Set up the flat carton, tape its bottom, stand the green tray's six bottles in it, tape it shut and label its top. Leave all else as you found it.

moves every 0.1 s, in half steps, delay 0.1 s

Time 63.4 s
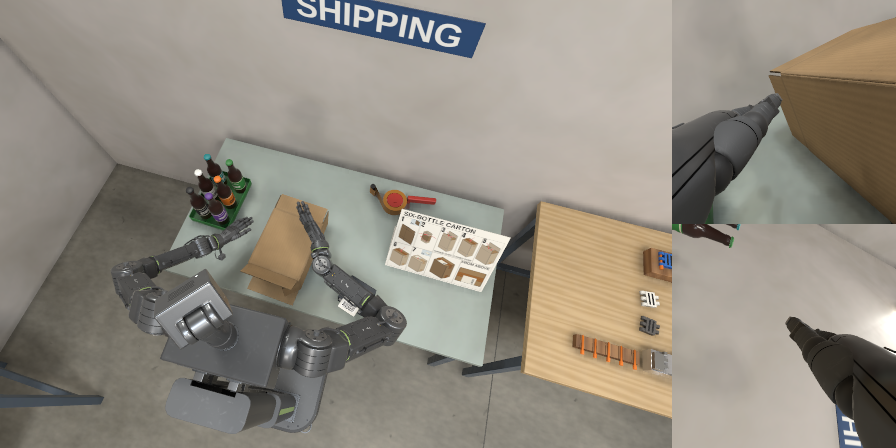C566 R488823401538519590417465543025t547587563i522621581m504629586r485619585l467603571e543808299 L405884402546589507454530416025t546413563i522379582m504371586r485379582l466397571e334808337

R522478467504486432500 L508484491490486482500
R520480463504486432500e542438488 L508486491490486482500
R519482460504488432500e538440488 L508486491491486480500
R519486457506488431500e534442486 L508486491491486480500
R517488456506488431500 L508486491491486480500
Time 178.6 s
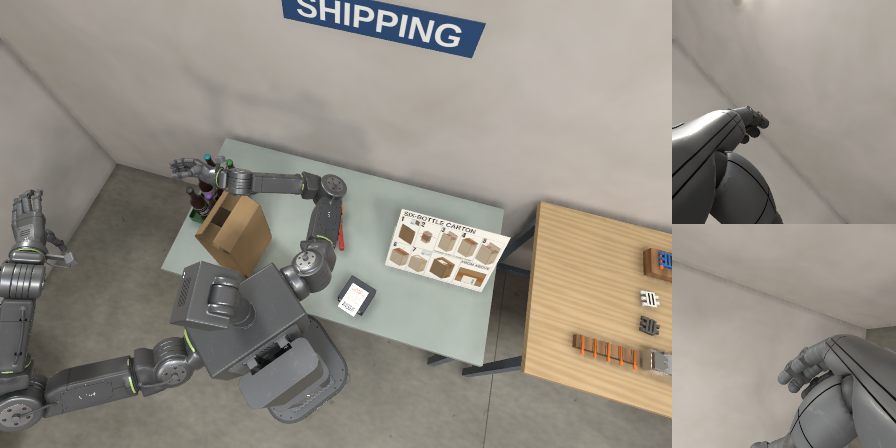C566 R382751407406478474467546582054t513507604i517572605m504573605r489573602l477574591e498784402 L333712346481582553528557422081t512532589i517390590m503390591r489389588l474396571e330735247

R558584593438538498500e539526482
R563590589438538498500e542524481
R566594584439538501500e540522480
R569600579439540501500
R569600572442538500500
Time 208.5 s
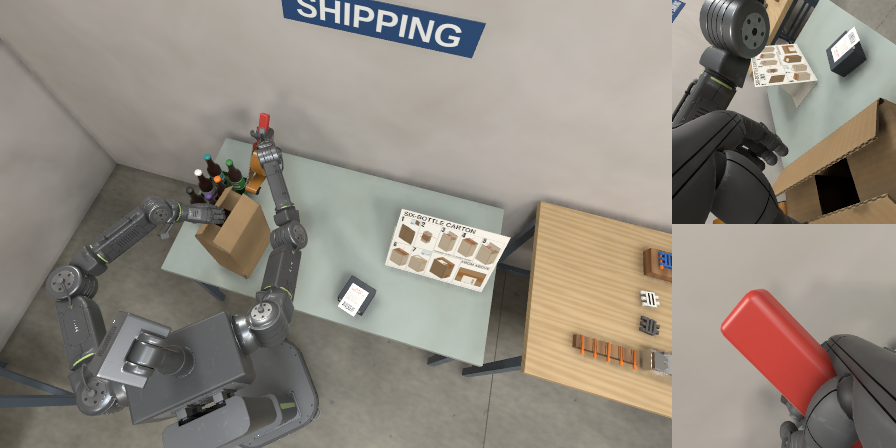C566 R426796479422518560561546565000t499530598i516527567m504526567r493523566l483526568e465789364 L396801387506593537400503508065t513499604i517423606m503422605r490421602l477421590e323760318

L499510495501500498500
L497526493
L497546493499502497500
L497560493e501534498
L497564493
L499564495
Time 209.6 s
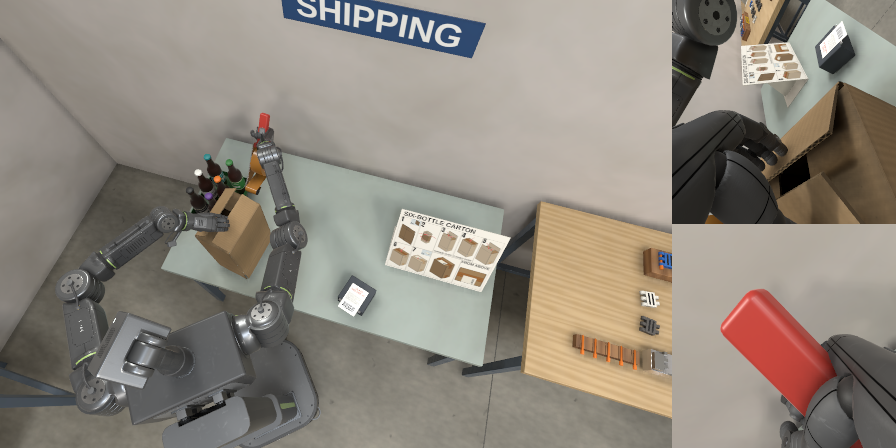C566 R426796479422518560561546565000t499530598i516527567m504526567r493523566l483526568e465789364 L396817386508593536401504509066t511501604i517422605m503422605r490421602l477421590e323770317

L499536497t503498501
L499528497t505498501
Lt506498501i502500500
hold
Lt507498501i503499500
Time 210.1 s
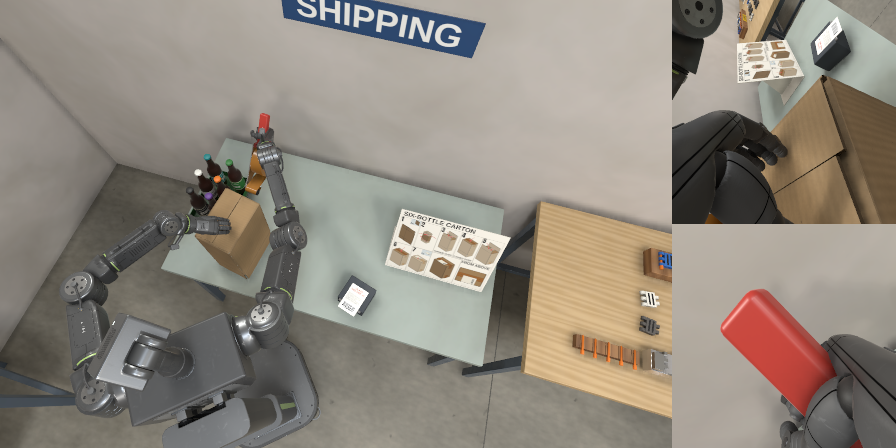C566 R426796478422518560561546565000t499530598i516527567m504526567r493523566l483526568e464789364 L396822386507593537400504509065t509500604i516423605m503422605r490421602l477421590e324773317

Lt507498501
Lt508498501
R499496495 Li503499500
R494498482501500503500 Lt509497501
R489500468503502507500
R482506452505502508500 Lt509497501
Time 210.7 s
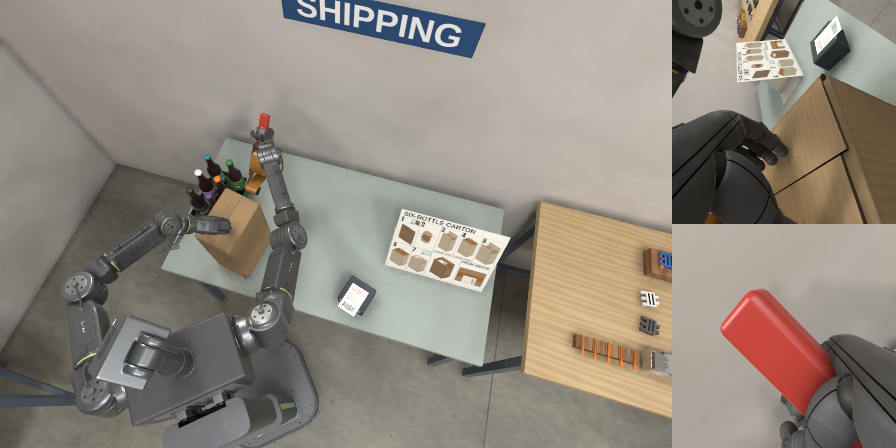C566 R426796478422518560561546565000t499530598i516527567m504526567r493523566l483526568e465790364 L396822386507593537400504509065t510500604i517423605m503422605r490421602l477421590e324773317

R477508442 Lt510497500
R473510444494498506500 L498512496499500497500
R473510451483496509500
R478508463478496510500 Lt511497501i503499500
R482504473479496508500 Lt511497501
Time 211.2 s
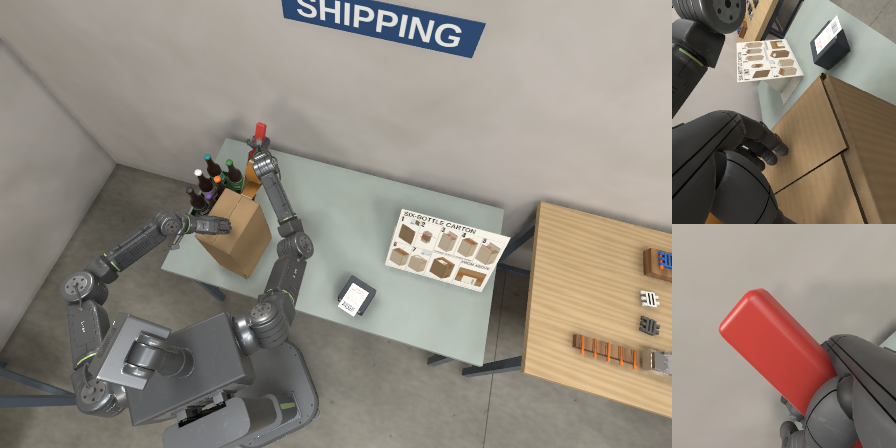C566 R423797469422514561559548565000t499530598i516527567m504526567r493523566l483527568e469799359 L396822386507593537400504509065t511499604i518422605m503422605r490421602l477421590e324773317

R485482475488498504500l504501498 Li502499500
R487458476497498501500l504501497 L498514496i501498500
R486438473504500498500 Lt510496500
R484428472507500497500 Li500498500
R484424469508500495500 Lt510495500
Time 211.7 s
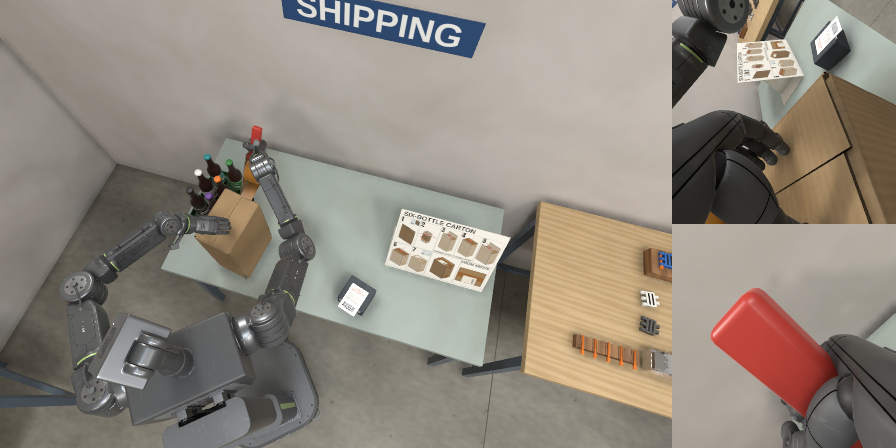C566 R420795465420515558557552564000t499530598i516527567m504526567r492523566l483529570e471800358 L396822386507593537400504509065t512500604i519423605m503422605r490421602l477421590e324773317

R482424468510500495500l504499495 Li499498500
R477428456517502491500 Lt510495501
R471434443523502488500
R465440430531502484500
R460444422535502481500 Lt509494501i500499500
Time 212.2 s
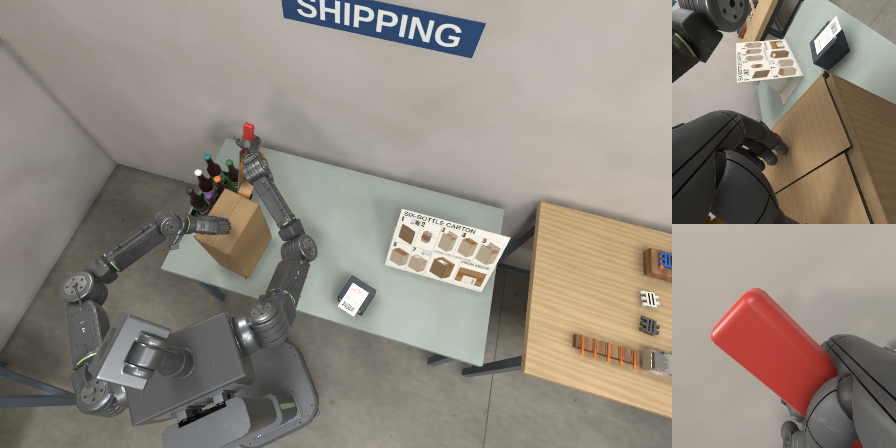C566 R418782459421512560559540570000t499530598i516527567m504526567r492523566l483529570e472800357 L396822386507593537400503509066t513500604i518422605m503422605r490421602l477421590e324772317

R459450417537502480500
R458456414539504482500 Lt509493501i499499500
R459462412540504480500
R458466411542504481500
R456472410542502481500 Li500501500
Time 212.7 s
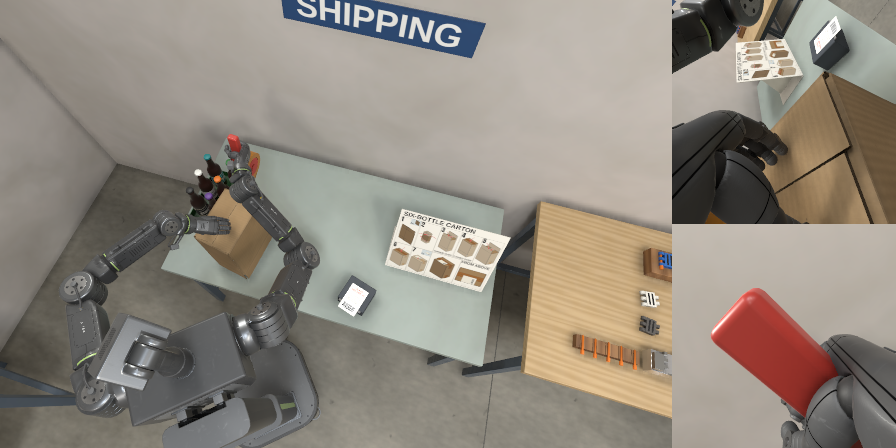C566 R411771444423506564564508576000t499530598i516527567m504526567r492523566l483529570e474807352 L396822386506593537400503509066t513500605i517421605m503422605r490421602l477421590e324772317

R454476409542502481500e492542467
R455484408541502483500e490542466
R454490409540502484500l504501496e490540466 Lt510493501i502502501
R458494419531502488500l503502497e488536469
R463496429520500491500e487528476
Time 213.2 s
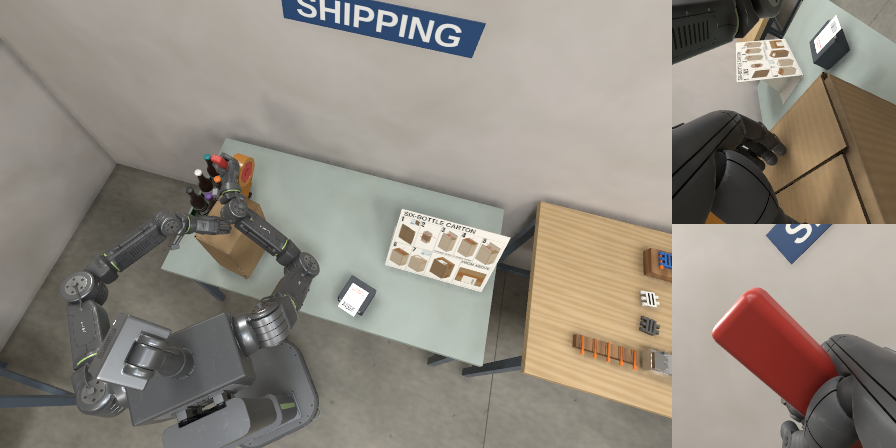C566 R404767429424498565564479574000t499530598i516527567m504526567r492523566l483529570e473815346 L396822386506592537400503509066t512500605i516421605m503422605r490421602l477421590e324773317

R467498438509500496500l503502498e485522479 Lt507495500i502501500
R472502446504500498500l503502498e485520482 Lt503491501i501505501m500502500
R479502462e487514487 Lt503484500i501509501m500505500
R487502478500500500500e492510493 Lt503481500i500510501
R493502491e495504497 Lt504484500i501509500
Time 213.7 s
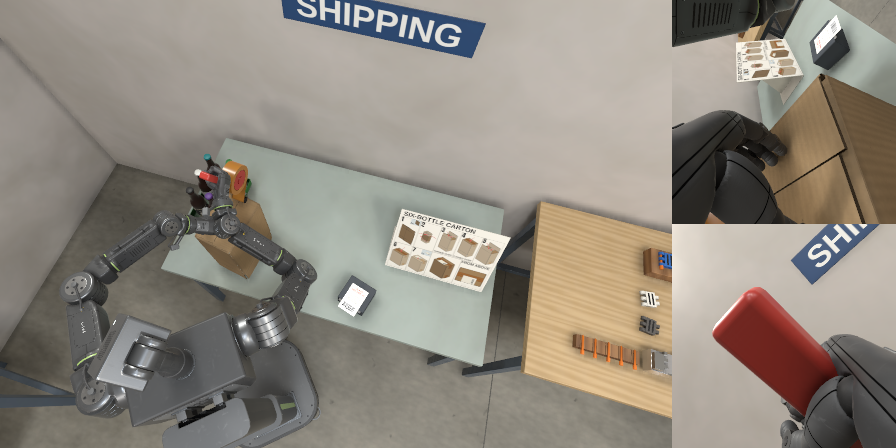C566 R398766415424493565563466570000t499530598i516527567m504526567r492523566l483531569e471819341 L396822386507592537400504509063t509498605i516421606m503424605r490421602l477421590e324773317

Re498502499 Lt505491500i501507500m500499500
Lt505498500i501504500
Lt505500500i501502500m500497500
L500510500t505502500i501500500
L496502500t505503501m500498500
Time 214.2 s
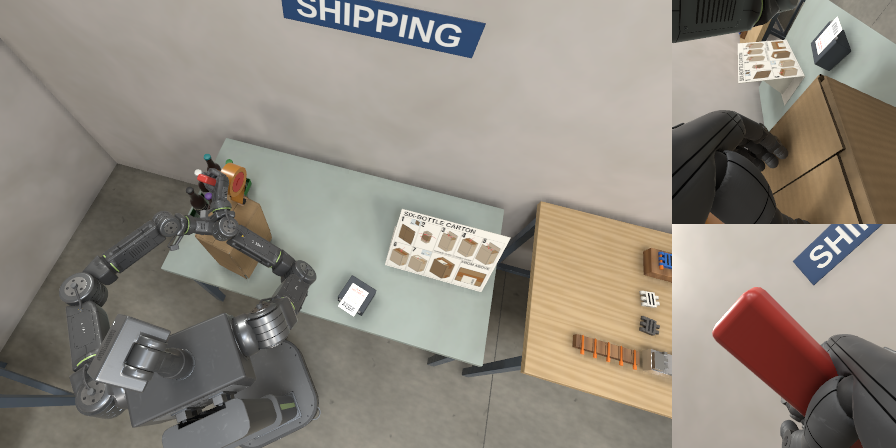C566 R397766414424493565563466570000t499530598i516527567m504526567r492523566l483531569e471820341 L396822386508592537401505509055t508492604i516425605m503425605r490421602l477421590e324773317

L491492499497500498500t505504501i501499500e497490501
L485482502488490497500e496482500
L477474507479480497500
L472472511466468494500t503505499i501498500m500499500
L470476515459458494500
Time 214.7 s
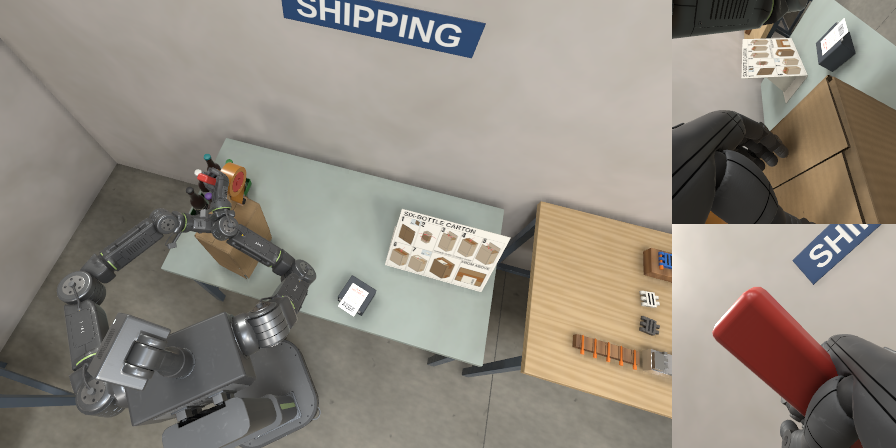C566 R397766414424493565563466570000t500530598i516527567m504526567r492523566l483531570e471819341 L393820387507595532400506503060t512496605i517424605m503423605r490421602l477421590e323771317

L471482517453452493500t500502500
L470486519451450492500
L469488521451450492500
L470490519450450491500
L476492521453450486500
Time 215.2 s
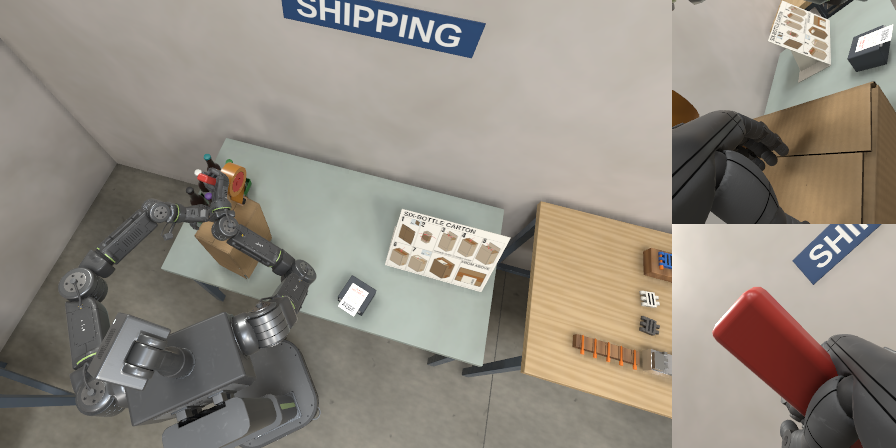C566 R397766414424493565563466570000t500530598i516527567m504526567r492523566l483531570e471819341 L388818389506600506404508474064t513499605i518422605m503423605r490421602l477421590e326768319

L485496521458450477500e520506510
L494502522463452468500
L498506522466452463500
L501508522468450460500
L501508522468450460500
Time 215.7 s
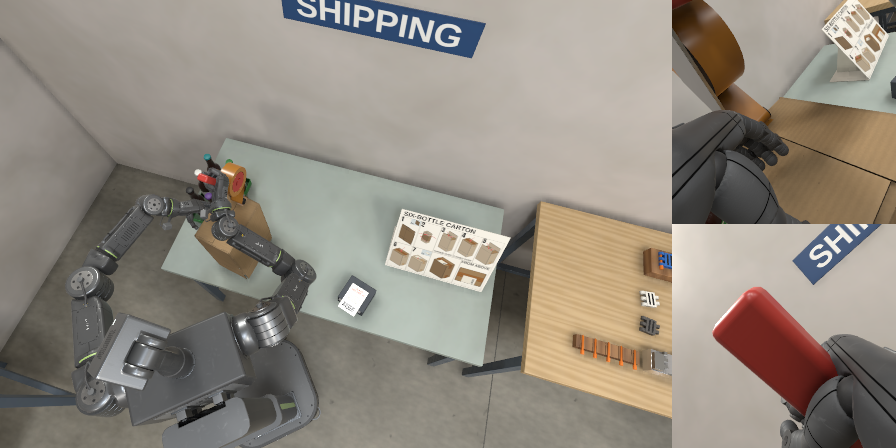C566 R397766414424493565563466570000t500530598i516527567m504526567r492523566l483531570e471820341 L386817393527595481421510440064t513499605i518422605m503423605r490421602l477421590e329770320

L502510520469450458500
L501510517470454461500
L502518513476464469500
R499502497 L500526507486476480500
R497500489 L501530503
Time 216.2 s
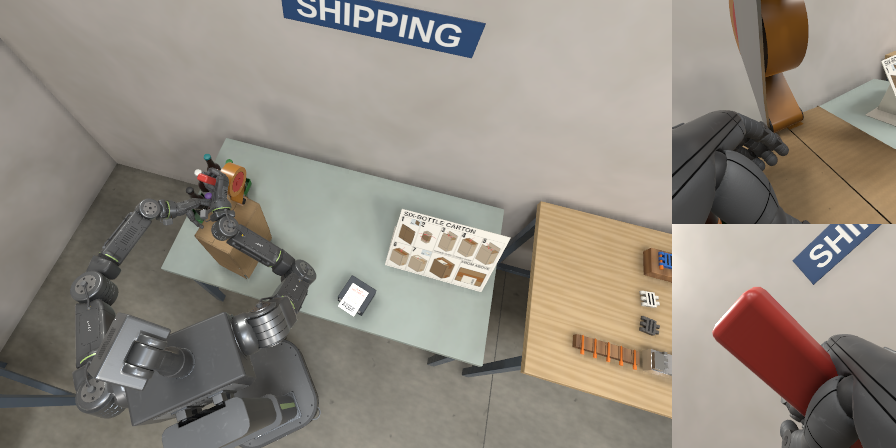C566 R397766414424493565563466570000t500530598i516527567m504526567r492523566l483531570e471820341 L387819397553581476443513419064t513499605i518422605m503423605r490421602l477421590e329777319

R492500479 L501526498
R483502459500500500500 L501516498
R472502441503500499500e481520481
R462504423505500499500e475524476 L502514497500500500500
R454504409509500496500e469528470 Lt496500499r498501501
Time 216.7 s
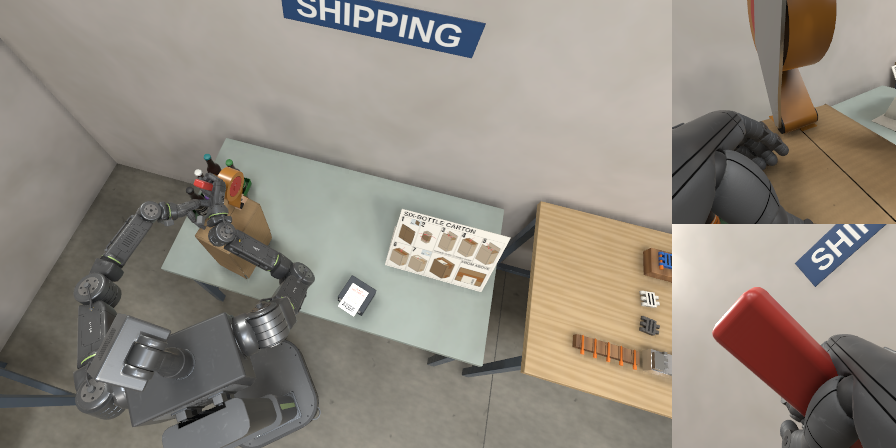C566 R394766408424493565563465570000t500530598i516527567m504526567r492523566l483531570e469821340 L387821398558578477448513415064t515499605i518422605m503423605r492421602l477421590e329780318

R447506394512500496500e464532462
R444506384512500496500e459536456 Lt495501499
R445506385509500496500e454534456 Lt494501500r497502501
R448504392e451532457
R451504396505500499500e453528458 Lt493501500r496502501
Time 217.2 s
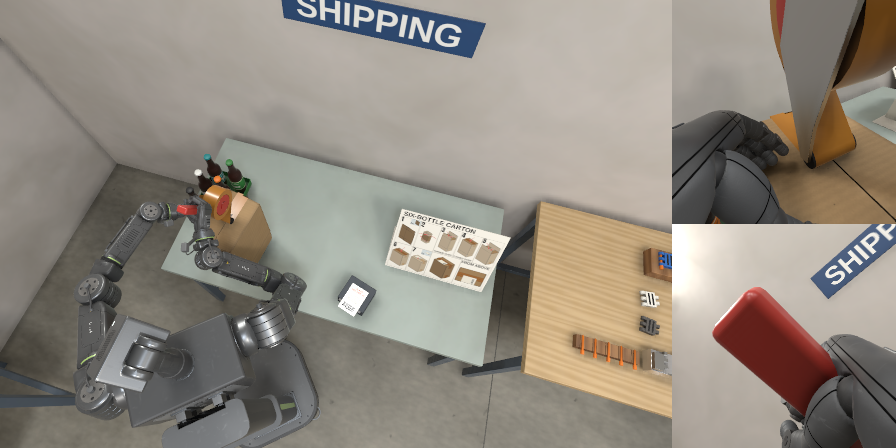C566 R384767388424491564561457566000t500530598i516527567m504526567r492523566l483531570e463827333 L387822398558578477449514415064t516499604i518422605m503423605r492421602l477421590e330780318

R450504397508498498500e455524459
R453506404509498496500e461520460 Lt492501500
R456506410511498497500e468518464 Lr495502501
R459508417512500496500 Lt491501499
R461510421515500495500 Lr495503500
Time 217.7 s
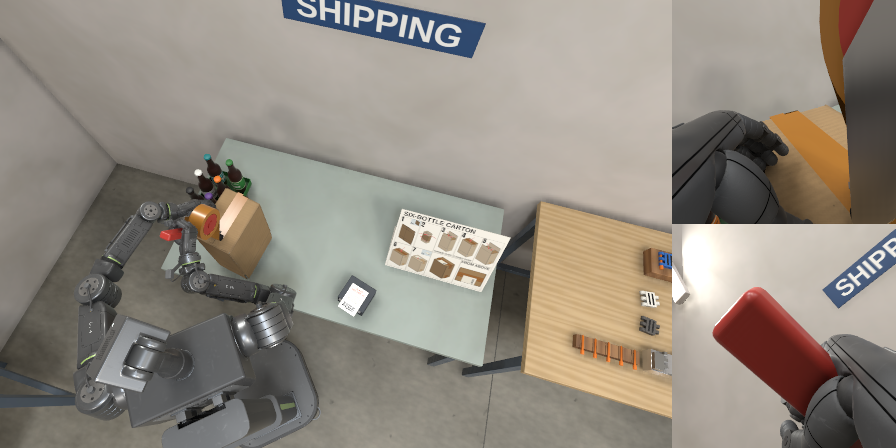C566 R376768369424489564560452564000t500530598i516527567m504526567r492523566l483531570e455831325 L387821398558578477449514415064t515499605i518422605m503423605r491421602l477421590e330780318

R464512427516500493500 Lt491501499r495503500
R467514434517498491500
R467514431521498489500 Lr495503501
R465518426529498487500
R463522422535498484500 Lt492500499
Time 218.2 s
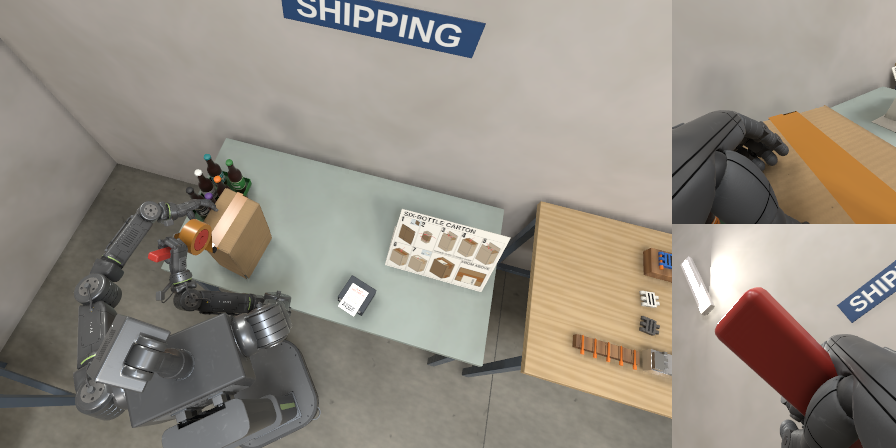C566 R370771357423487563558444559000t500530598i516527567m504526567r492523566l483531569e451833320 L387821398558578477449514415064t513499605i518422605m503423605r490421602l477421590e330780319

R463530422539498482500 Lt492500499r496503501
R462548423540498480500 Lt492500499
R464562427540496480500e522496513
R476566451531496484500e523496516
R490560478
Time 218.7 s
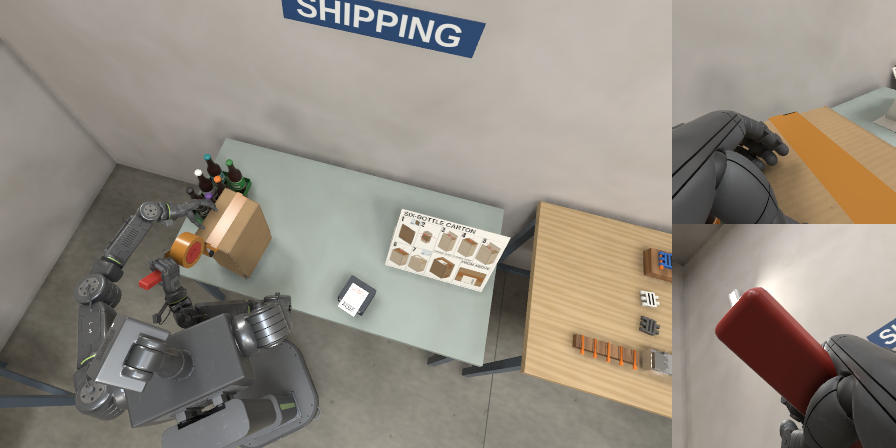C566 R362779341421480558550424542000t500530598i516527567m504526567r492523566l483531569e453834318 L387821398558578478449514415064t513499604i518422605m503423605r489421602l477421590e330780318

R503538507511498493500
R513518524508498495500
R514502527510498495500 Lr497504501
R512494523514498492500
R509488517520498491500
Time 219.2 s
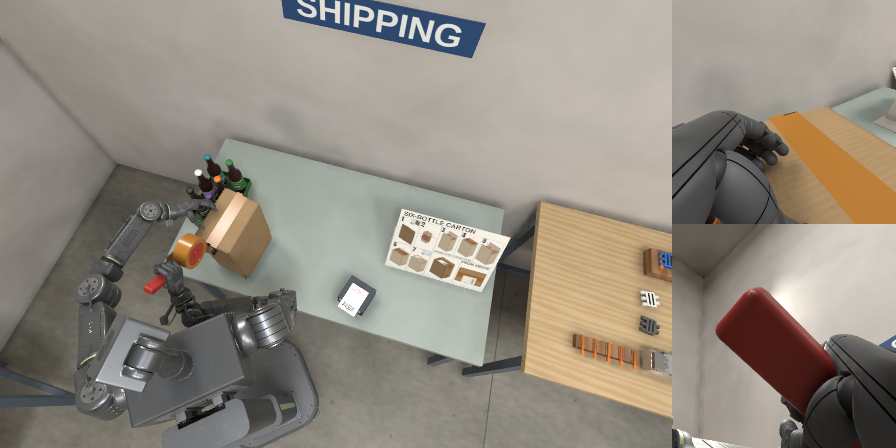C566 R362785341419478555547420537000t500530598i516527567m504526567r492522566l483532569e457833322 L387821398558578478449514415065t513500604i518422605m503423605r489422602l477421590e330780318

R506486513523498488500 Lt492499500
R507486511526498488500
R507488511526498488500
R505490510523498488500t499506498
R505490510523496488500
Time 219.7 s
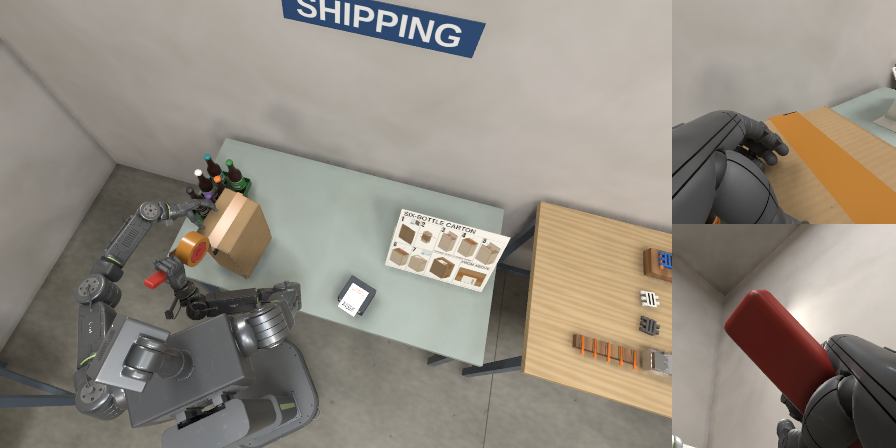C566 R363782343418476551542413527000t502530599i516528568m504526567r493521565l483532568e461830328 L387821398558578477449514415064t513499605i518422605m503423605r489421602l477421590e330780318

R505490510522496490500
R507490509521496489500t497506498r499500491 Lr498505501
R507494509517498491500
Lt492501499
hold
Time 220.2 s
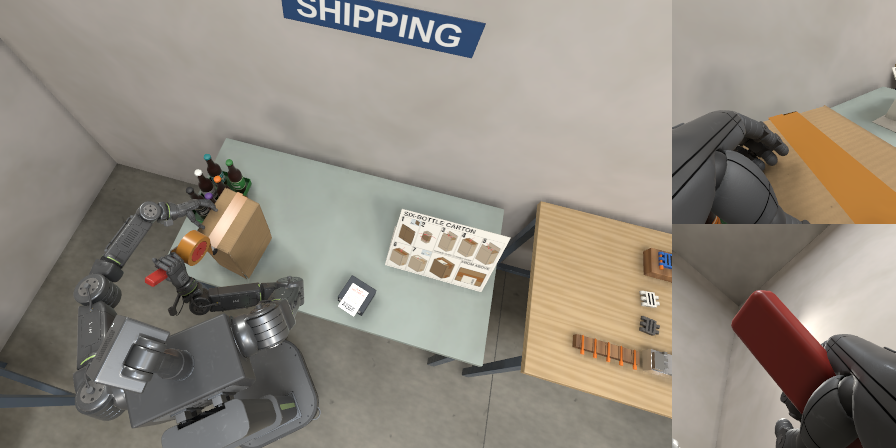C566 R363781344416475549539410520000t504529599i516528568m504526567r493521565l483532568e464828331 L387821398558578477449514415063t513498605i518422605m503423605r489421602l477421590e330780318

Lr498506500
Lt492501498
R502498504
R502500504
R502514504
R502530504 Lr498506501
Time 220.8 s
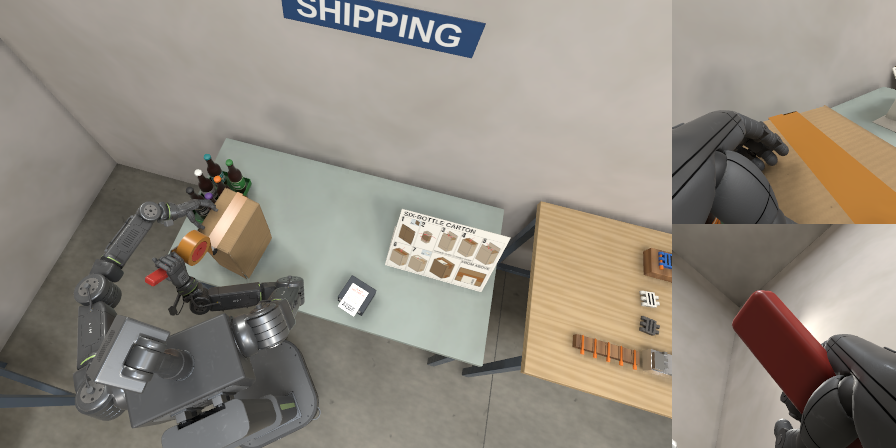C566 R364781344416474549539410520000t504529599i516528568m504526567r493521565l483532568e464828332 L387821398558578478449514415064t513499604i518422605m503423605r489421602l477421590e330780318

R502546504 Lr498507501
R504554505 Lt491500500
R502552504
R502546504
R502532504
